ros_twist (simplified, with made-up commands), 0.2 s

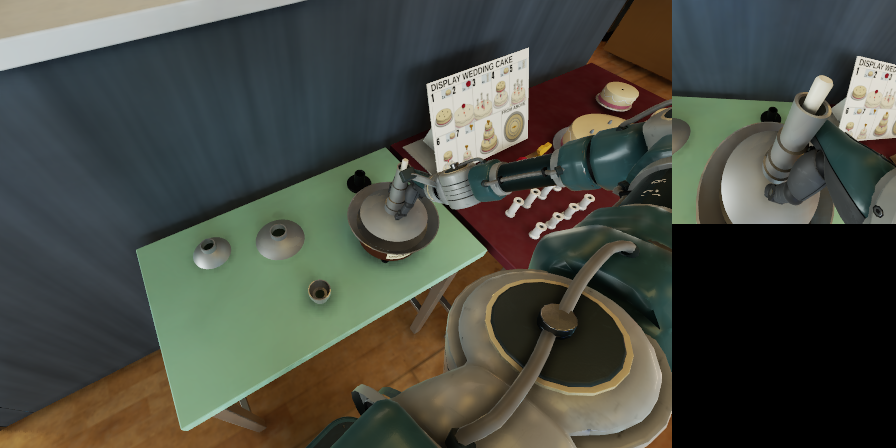R 404 -512 153, 24 27 -93, 76 -65 1, 66, tips 15 6 125, 24 86 125, 6 88 125, -10 40 63, -22 40 56. Base. Head -41 54. Camera 107 -55 784, 44 -38 -81, -65 -76 0

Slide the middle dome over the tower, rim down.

twist: {linear: {x: 0.002, y: -0.002, z: 0.152}, angular: {x: 0.00, y: 0.00, z: 0.00}}
gripper: {position: 0.065}
thumb: {thumb_x: -0.001, thumb_y: 0.006, thumb_z: 0.000}
index: {index_x: 0.000, index_y: 0.000, index_z: 0.000}
middle: {middle_x: 0.000, middle_y: 0.000, middle_z: 0.000}
ring: {ring_x: 0.000, ring_y: 0.006, ring_z: -0.003}
little: {little_x: 0.002, little_y: -0.001, little_z: 0.011}
cmd_vel: {linear: {x: 0.000, y: 0.000}, angular: {z: 0.00}}
head: {pan: 0.00, tilt: 0.00}
